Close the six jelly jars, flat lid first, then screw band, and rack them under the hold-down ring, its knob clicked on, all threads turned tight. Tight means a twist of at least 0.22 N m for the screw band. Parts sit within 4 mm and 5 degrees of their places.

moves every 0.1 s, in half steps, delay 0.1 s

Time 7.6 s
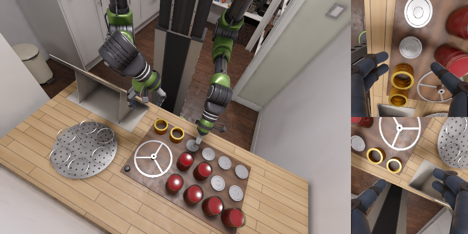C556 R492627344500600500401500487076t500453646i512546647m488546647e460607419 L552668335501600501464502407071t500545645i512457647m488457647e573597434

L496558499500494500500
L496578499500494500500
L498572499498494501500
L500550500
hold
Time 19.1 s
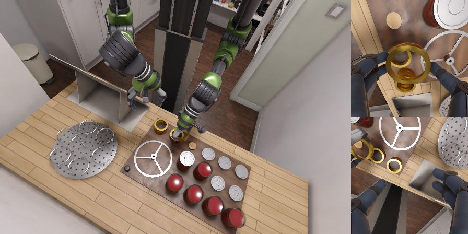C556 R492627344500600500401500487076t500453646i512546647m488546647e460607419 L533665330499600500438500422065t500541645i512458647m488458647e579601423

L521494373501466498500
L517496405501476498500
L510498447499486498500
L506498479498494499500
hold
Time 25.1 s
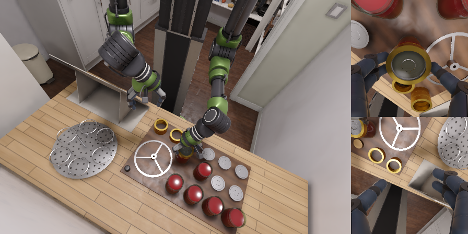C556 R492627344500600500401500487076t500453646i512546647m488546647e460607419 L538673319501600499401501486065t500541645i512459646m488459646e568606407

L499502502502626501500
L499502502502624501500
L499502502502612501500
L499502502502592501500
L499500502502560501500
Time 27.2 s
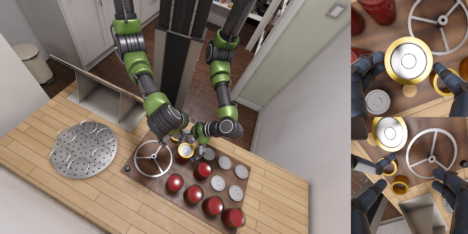C556 R524657324498600506434503425077t500452646i512546647m488546647e476598386 L540675321456584467438499579082t500550645i512451647m488451646e563606408

R587564467486406492500 L508538502441514575500
R568548479491408494500 L504538501447512569500
R548536490497418497500 L500534500455510561500
R528528497500438500500 L500530500464508549500
R514528502500458500500 L498524501473506538500
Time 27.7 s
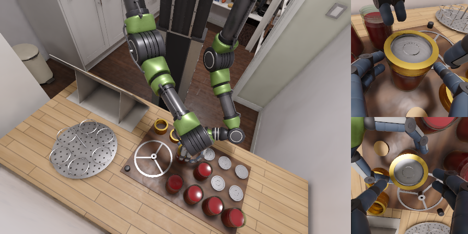C556 R538668319500600500492500400077t500452646i512546647m488546647e491585372 L541683320421534449446499584082t500550646i512451647m488451646e564607395

R505528503500476500500 L498518501480506528500
R501526504500486500500 L496512501487504519500
L498508501
L498504501497502505500
hold
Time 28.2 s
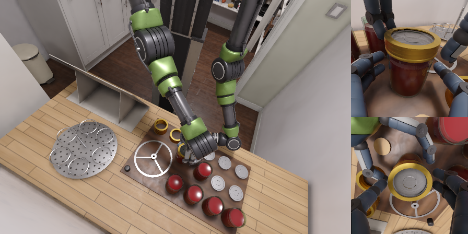C556 R538672319500600500500500400077t500452646i512546647m488546647e495580367 L540685320417521449448500585082t500550646i512451647m488451646e571606383

L499498504
L499498504
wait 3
R497498503
hold
hold
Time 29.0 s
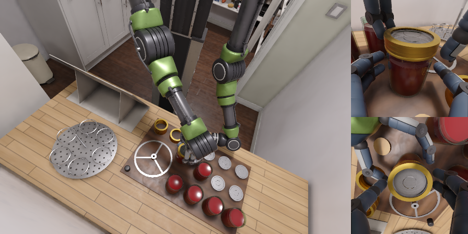C556 R538672319500600500500500400077t500452646i512546647m488546647e495581367 L540685320416520449448500585082t500550646i512451647m488451646e571606382

R497498503
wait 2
Rt500508500i500492500m500492500 Lt500492500i500508500m500509500
Rt500503500i500498500m500498500 Lt500489500i500512500m500513500
Rt500512499i500491499m500491499 L499498502501498498500t500489500i500512500
Rt500503500i500498500m500498500 Lt500498499i500502500m500502500
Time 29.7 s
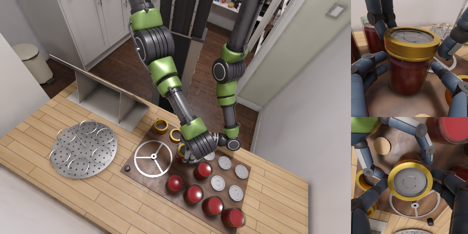C556 R538672319500600500500500400068t500457646i512542647m488542647e495581368 L540685320416521449448500585066t500542646i512459647m488459646e571606382

Rt500514498i500489499m500489499 L499498504t500495499i500504500m500504500
R499498504500504500500t500524495i500481497m500481497 Lt500490498i500507499m500508499
R499498504500530500500t500529493i500477496m500477496 L498498506500494500500t500489499i500508499m500509499
R499500504500560500500 L498498506500488500500t500487499i500511499m500512499
R497500503500592500500t500529492i500475495m500475495 L498498508500482500500
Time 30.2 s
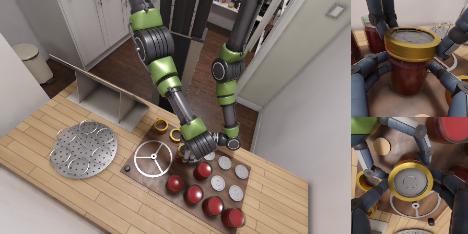C556 R538673319500600500487500401064t500460645i512541646m488541647e493583369 L540685320418521447445500584064t500541645i512459647m488459646e570607385

R498500501501610498500 L496498507498478499500i500511499
R498502501501622498500t500529493 L496498507498476499500
R499502502501624498500 L497498505500476500500
R499502502499626498500 L498498506499474502500
R499502502499626498500 L498498506499474502500
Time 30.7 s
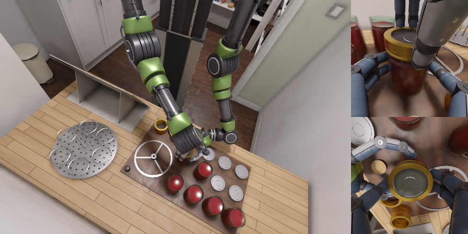C556 R538673319499600500419499442064t500460645i512540646m488541646e483594381 L540685321427521435433500574064t500541645i512459647m488460647e565607393

R499502502499626498500 L497498505498474499500
R499502502501626498500 L497498505500474500500
R499502502500626500500 L497498505500474500500
R499502502498624499500 L497498503500476500500
R499502502498610499500 L497498503500478500500
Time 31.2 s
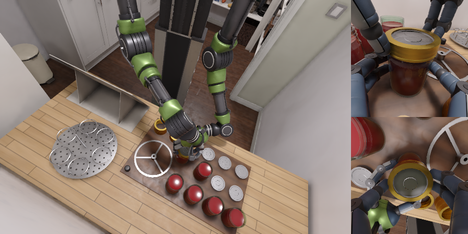C556 R538673319499600501404499527064t500460645i512540646m488541646e477601395 L540685321440521423421500561064t500541645i512460647m488460647e560606402

R499502502497590497500 L497498503500482500500
R499500502496558499500
R499500502
L499498502498496499500
hold
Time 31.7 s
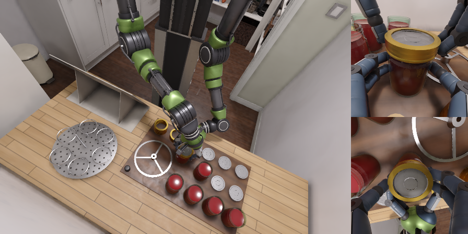C556 R538673319500600500423500564064t500460645i512540646m488541646e476603399 L540685321446521418416500555064t500541645i512460647m488460647e559606405

hold
L498498501500500500500
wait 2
R499498502t500515498i500488499m500487499 Lt500494500i500505500m500506500
R499496502t500499500i500499500m500499500 Lt500501500i500501500m500501500
Rt500499500i500501500m500501500 Lt500501500i500499500m500499500
R499496502501494498500t500498500i500502500m500502500 L498498501500502500500t500503500i500497500m500497500
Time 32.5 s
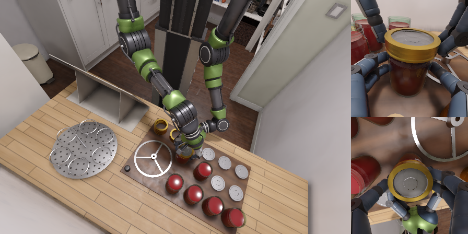C556 R538673319500600500423500564067t500458645i512542646m488542646e476603399 L540685321447521418416500554067t500543645i512458647m488459647e559606406

R499496502501470498500t500497500i500503500m500503500 L499498502500506500500t500503500i500496500m500496500
R499498502500440500500t500495500i500504500m500504500 L502500501500512500500t500504500i500496500m500496500
R499498504500410500500 L502500501500516500500
R499500504500390500500i500502500m500501500 L502500499500520500500i500499500
R499498502501380498500 L502500499500522500500
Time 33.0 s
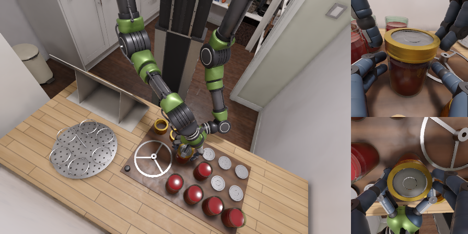C556 R538673319499600500403499526076t500453645i512546646m488546646e476602395 L540685321440521422421500561075t500547645i512454647m488455647e560606402

R501498502501376498500 L502498499500524500500
R501496502501374498500 L502498499500524500500
R501498502501374498500 L502498501500524500500
R499496502501374498500 L502498499500524500500
R498498501500374500500 L502498501500524500500
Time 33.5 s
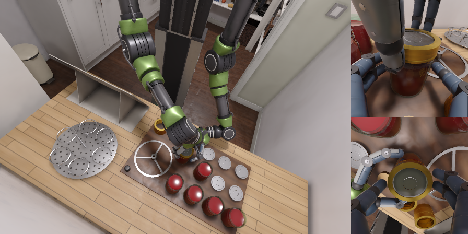C556 R538673319500600499425500434077t500453645i512546646m488546646e483595382 L540685321427521435433500574076t500547645i512454647m488454647e565607394

R497496503502376501500 L502498499500524500500
R497498503502378501500t500500501 L502498499500524500500
R499496504502392501500 L502498499500522500500
R498496506502410501500 L500498500500518500500
R498496506499442502500
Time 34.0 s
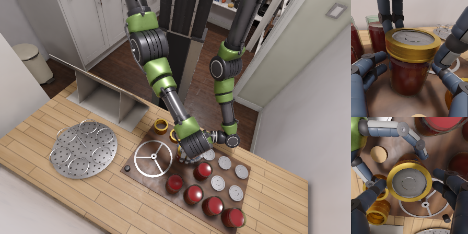C556 R538673319501600500487500401077t500452646i512546646m488546646e493583369 L541685320419521446444500583076t500547645i512454647m488454647e569607385

R497496505499470502500
hold
R497498503500498500500
hold
hold
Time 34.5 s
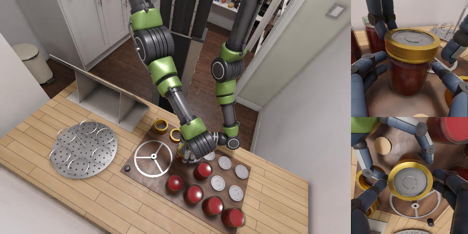C556 R538673319500600500501500400077t500452646i512546646m488546646e495581368 L540684320418521447446500584076t500547645i512454647m488454647e570607384

hold
R499498502t500508500i500495500m500495500 Lt500495500i500508500m500505500
Rt500510500 L501498504i500510500
Rt500504499i500495500m500495500 Lt500495500i500505500m500505500
R499498504500504500500t500499499i500495500m500499500 L498500506t500499500i500500499m500505500
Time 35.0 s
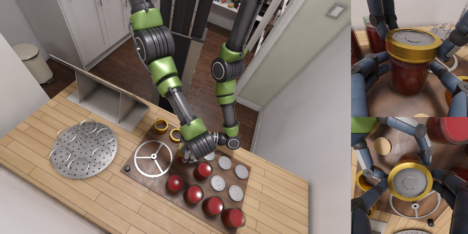C556 R538673319500600500500500400068t500458646i512542646m488543646e495581367 L541684320418521447446500584067t500543645i512459647m488459647e570607384

R499498502500530500500t500505499i500496500m500496500 L498500506498496499500m500505500
R501500502500560500500t500518498i500489499m500488499 L497500505498490499500t500498500i500502500m500501500
R499502502500592500500t500528494i500481497m500480497 L497498505500484500500t500493500i500506500m500504500
R499502502498610499500t500530492i500479496m500477496 L497498505500478500500t500488499i500510500m500508499
R499502502498622499500t500530492i500477496m500475496 L496498507500476500500t500488499i500511499m500510499
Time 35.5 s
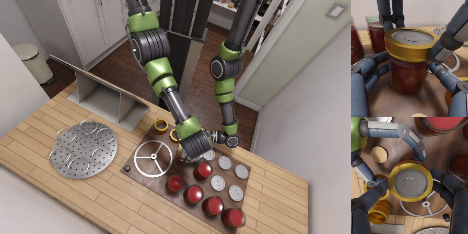C556 R539673319499600500452499413063t500461645i512540646m488542646e490587372 L540685321423521440439500579064t500540645i512459647m488459647e568607388

R499502502501626498500 L497498505500476500500t500488498i500513498m500512498
R499502502501626498500t500529493i500476496 L497498505500476500500
R499502502501626498500 L497498505500476500500
R499502502499626498500 L497498505500474500500i500512499
R499502504499628498500 L497498505500474500500
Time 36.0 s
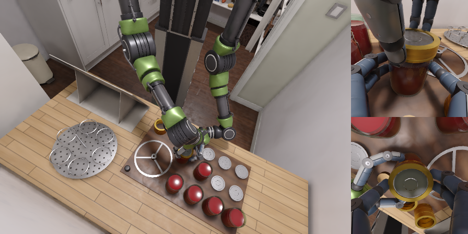C556 R539673319499600501402499483063t500461645i512540646m488542646e480598387 L540685321434521428426500568064t500541645i512459647m488460647e563607397

R499502504499628498500 L497498505500474500500
R499502504498624499500 L497498505498476499500
R499500502498610499500 L497498503500478500500
R501500502499592498500 L498498499500480500500
R504500501497562497500 L499498498
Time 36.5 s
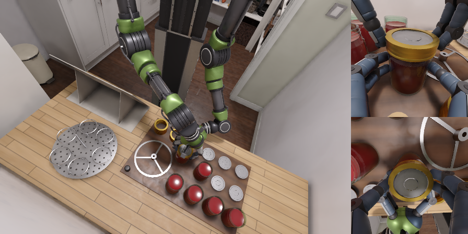C556 R538673318500600501417499556063t500461645i512541646m488542646e476602398 L540685322445521420418500557063t500540644i512459647m488460646e559606404

hold
hold
hold
R503502505
hold
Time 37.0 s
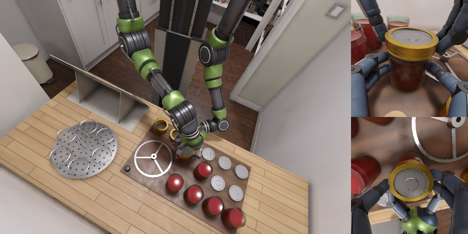C556 R538673318500600500422500563063t500461645i512541646m488542646e476603399 L540685322446522419417500556062t500539644i512459647m488460646e558606405

Lt500495500i500506499m500505500
Lt500499500i500499500m500500501
Lt500501500i500498500m500498500
R501502504500502500500 Lt500502500i500497500m500498500
R501488504 L504494507498500499500t500503500i500496500m500497500
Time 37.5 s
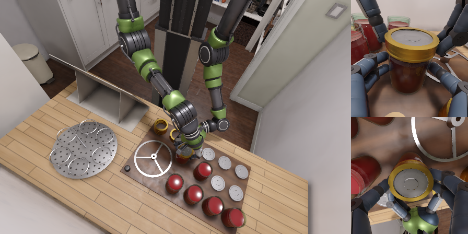C556 R538673318500600500423500564063t500461645i512541646m488542646e476603399 L540685322446521418416500555067t500541644i512457647m488458647e558606406

R501464504 L516486525498504499500t500503500m500496500
R483442508 L531468539496514493500t500503500i500499500m500497500
R450428516 L542448546492530483500
R410436528500498500500 L538434527484546467500
R378454538 L526428488473560452500t500501501
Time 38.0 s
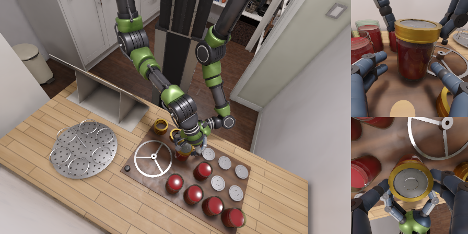C556 R530663321500600500423500564063t500461645i512541647m488542647e471605404 L546676328436523427428512568073t500545644i512455647m488455647e553605407

R363472542500496500500 L519428445482556442500
R356486545500496500500 L520430408502534438500
R354492542 L530440400535498447500
R354496542502496501500 L540456418564462463500
R353496540 L548474442582436480500
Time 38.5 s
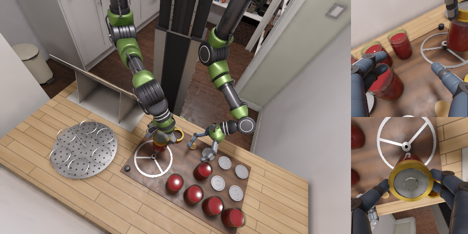C556 R504661329501600500421500562063t500461645i512541647m488542647e460607421 L551666312439553441445526579074t500546645i512455647m488455647e559606406

R352498537499496502500 L551488462590424495500
R351498531499496502500 L551500472591422499500
R351498525499496502500 L551508480589424499500
R350498519501496502500 L545518495586426487500
R349498514501496502500 L537530516580428471500
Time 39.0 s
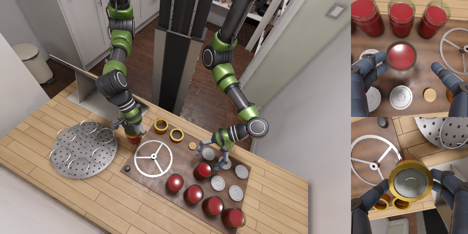C556 R473661335501600500420501560063t500461645i512541647m488542647e459606432 L562667306470588463411488544074t500546645i512455647m488455647e563607399

R348498512501496502500 L533546546574430462500
R347498509499496502500 L536562576564430463500
R347498509499496502500 L539566589548436473500
R346498505501496502500 L534558583529448485500
R346496503501496502500 L525540560514466493500
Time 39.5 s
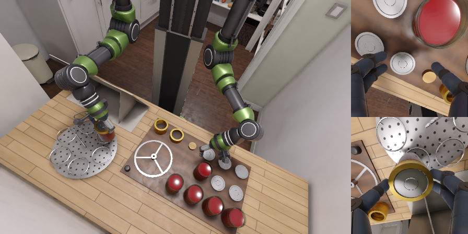C556 R439661337500600500418500557063t500461645i512541647m488542647e461607427 L571679321501600498400500492074t500546645i512455647m488455647e562606403

R345496499501496502500
R348498497501496502500 L507508514502494499500
R350498496501496502500 L501502504
R365496495501496502500
R391496496
